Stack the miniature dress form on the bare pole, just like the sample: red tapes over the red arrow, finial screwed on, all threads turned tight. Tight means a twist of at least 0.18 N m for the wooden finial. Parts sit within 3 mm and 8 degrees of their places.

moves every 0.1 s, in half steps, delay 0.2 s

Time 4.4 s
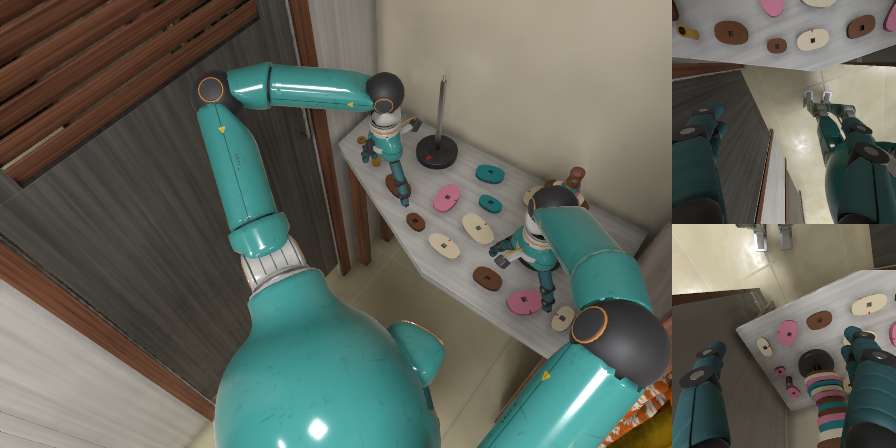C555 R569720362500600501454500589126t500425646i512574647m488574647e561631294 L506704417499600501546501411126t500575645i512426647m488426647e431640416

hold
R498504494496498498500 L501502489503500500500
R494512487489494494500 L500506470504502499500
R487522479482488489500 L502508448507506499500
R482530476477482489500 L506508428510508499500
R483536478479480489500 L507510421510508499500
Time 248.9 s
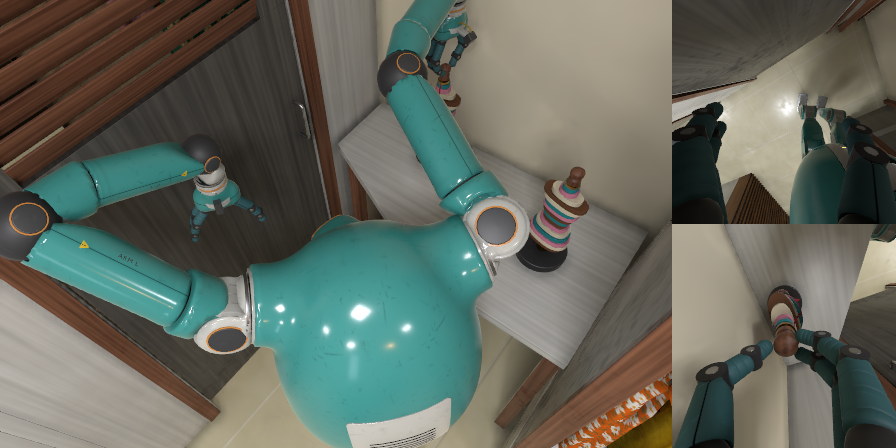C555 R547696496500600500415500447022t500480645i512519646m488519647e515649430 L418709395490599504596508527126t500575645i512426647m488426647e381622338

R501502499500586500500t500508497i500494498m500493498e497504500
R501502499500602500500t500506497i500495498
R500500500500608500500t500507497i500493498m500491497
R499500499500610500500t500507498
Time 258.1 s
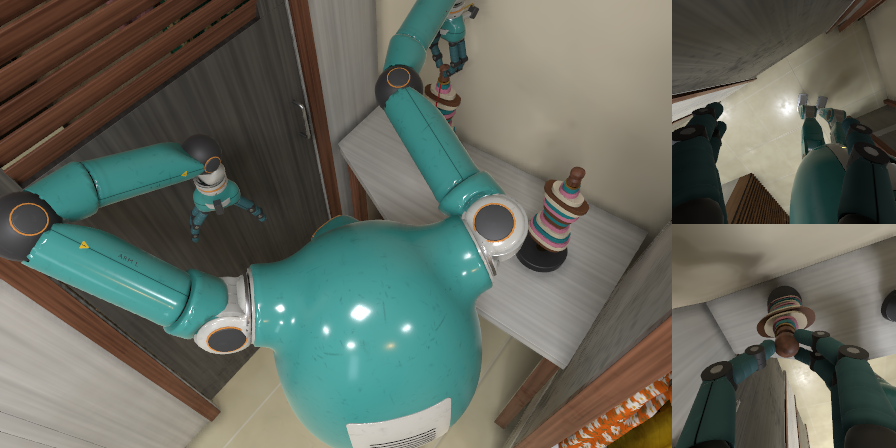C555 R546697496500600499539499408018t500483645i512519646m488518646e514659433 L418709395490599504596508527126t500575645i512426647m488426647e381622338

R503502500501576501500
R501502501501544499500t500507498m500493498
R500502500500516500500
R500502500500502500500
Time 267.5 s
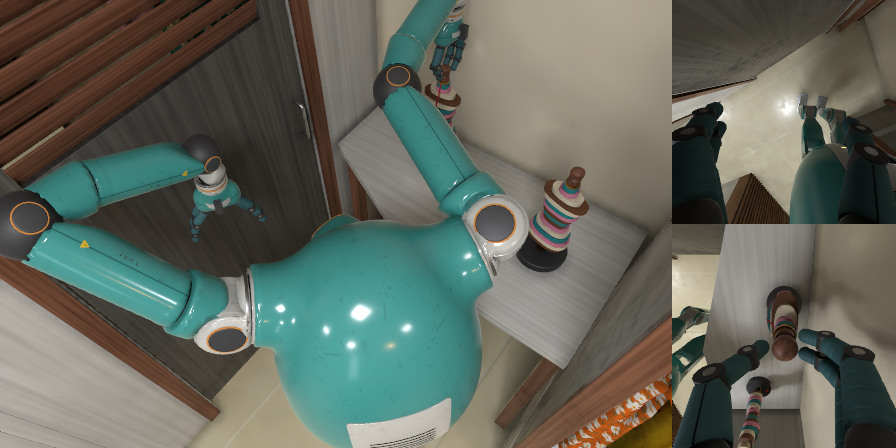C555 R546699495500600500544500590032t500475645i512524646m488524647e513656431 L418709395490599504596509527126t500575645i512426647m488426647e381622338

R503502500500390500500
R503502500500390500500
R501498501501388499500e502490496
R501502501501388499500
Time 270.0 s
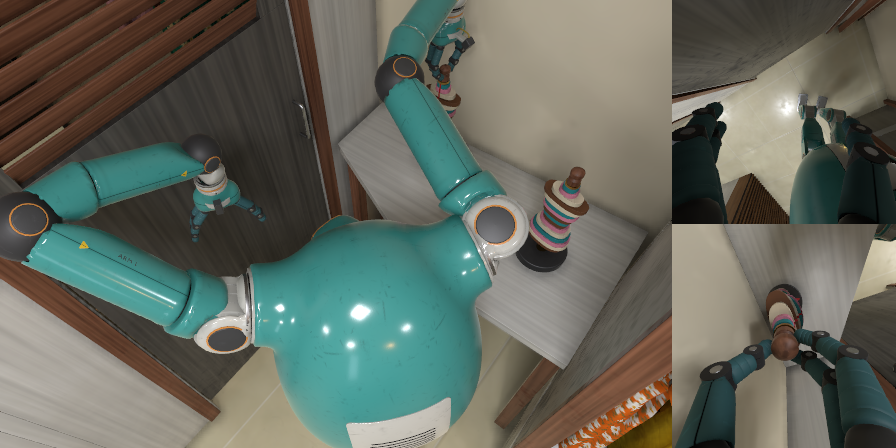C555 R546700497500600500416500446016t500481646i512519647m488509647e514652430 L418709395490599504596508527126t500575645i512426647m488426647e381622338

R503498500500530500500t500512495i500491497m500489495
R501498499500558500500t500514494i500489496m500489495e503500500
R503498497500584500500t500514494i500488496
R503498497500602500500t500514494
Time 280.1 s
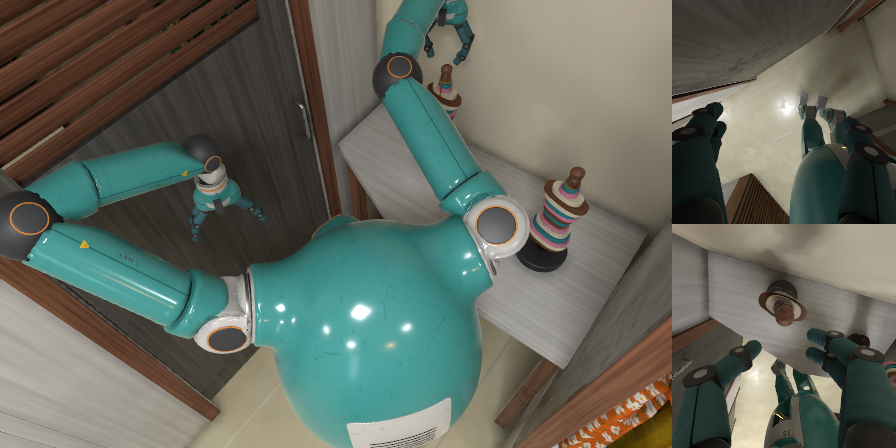C555 R544684489504600497595496469049t500466645i512533647m488532646e510647426 L418709395490599503596509527126t500575645i512426647m488426647e381622339

R493480456497470497500
R493486468499482499500
R495492483
hold
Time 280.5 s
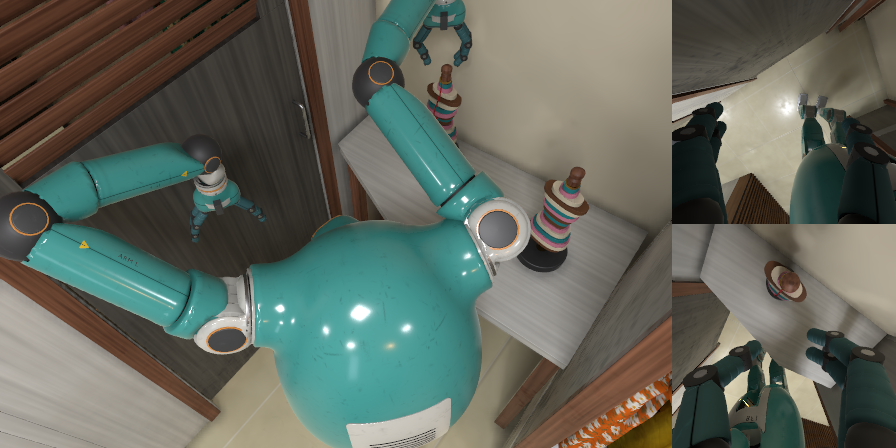C555 R541678479506600498599494492049t500466645i512533647m488532646e502643419 L418709395490599504596509527126t500575645i512426647m488426647e381622338

R501500499
hold
hold
hold
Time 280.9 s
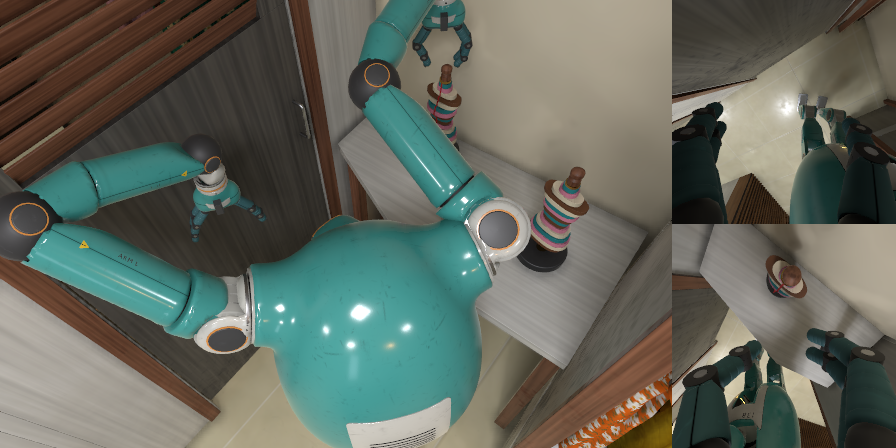C555 R541678478506600498600494492049t500466645i512533647m488532646e502643419 L418709395490599504596508527126t500575645i512426647m488426647e381622338

hold
hold
hold
R500500500500498500500
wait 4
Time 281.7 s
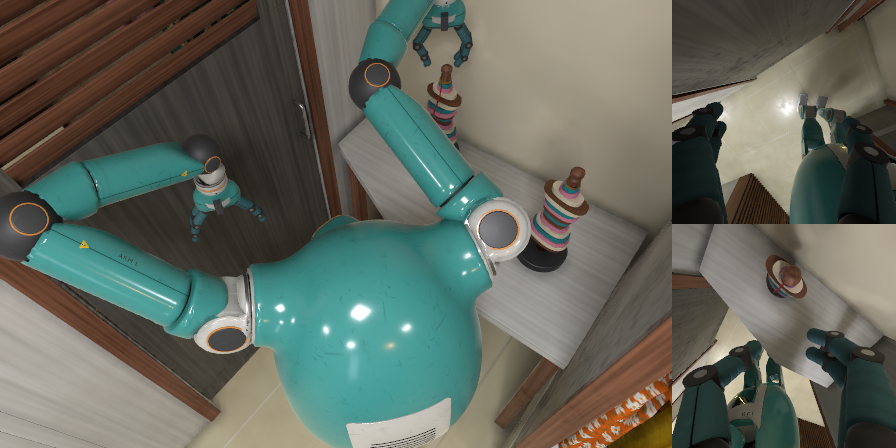C555 R541678478506600498600494493049t500466645i512533647m488532646e502643419 L418709395490599504596508527126t500575645i512426647m488426647e381622338

hold
hold
hold
hold
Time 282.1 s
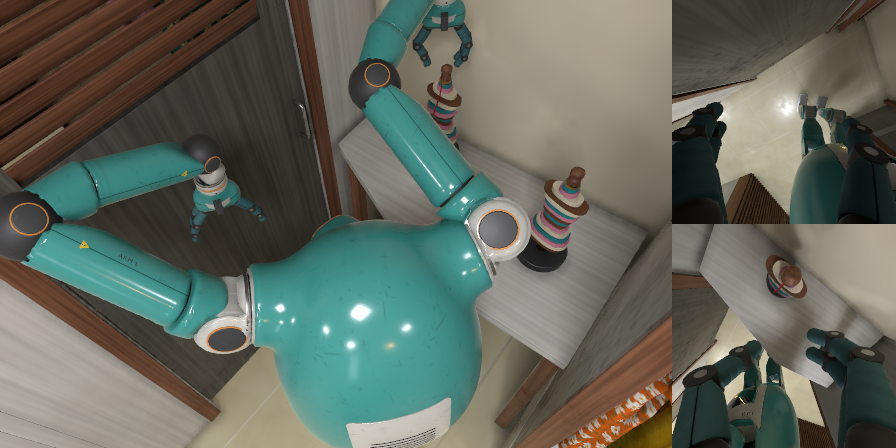C555 R541678478506600498600494493049t500466645i512533647m488532646e502643419 L418709395490599504596508527126t500575645i512426647m488426647e381622338

hold
hold
hold
hold
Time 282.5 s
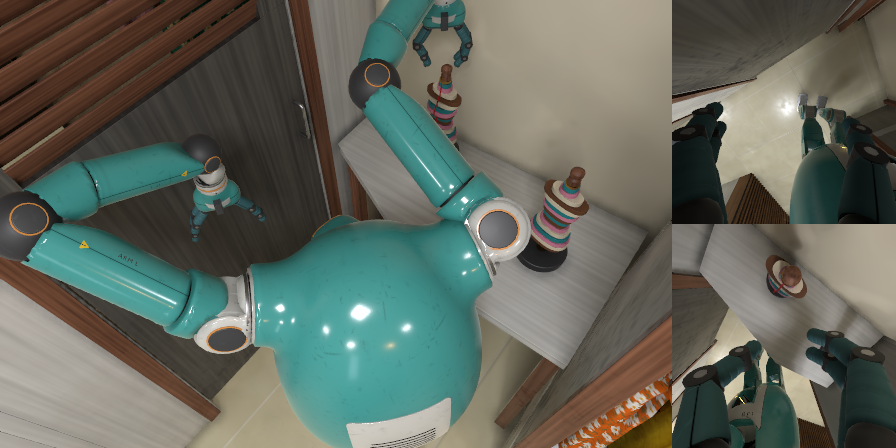C555 R541678478506600498600494493049t500466645i512533647m488532646e502643419 L418709395490599504596508527126t500575645i512426647m488426647e381622338

done
